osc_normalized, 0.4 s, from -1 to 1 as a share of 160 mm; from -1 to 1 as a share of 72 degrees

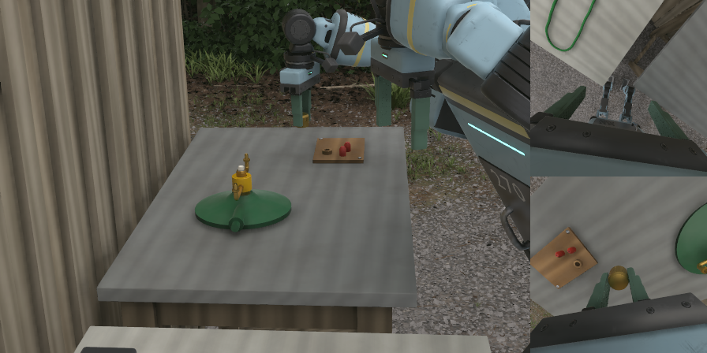R 274 -666 131, -1 0 -100, 69 73 0, 31. L 360 64 323, 0 0 -100, 0 -100 0, 110. Base. Camera 854 1164 693, -24 -91 -34, -96 27 -4

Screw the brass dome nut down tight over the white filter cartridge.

[0.407, 0.383, 0.005, 0.001, -0.004, 0.225, 1.00, 0.000, 0.000, 0.000, 0.000, 0.000, 0.000, -1.00, 0.000, 0.000, 0.000]
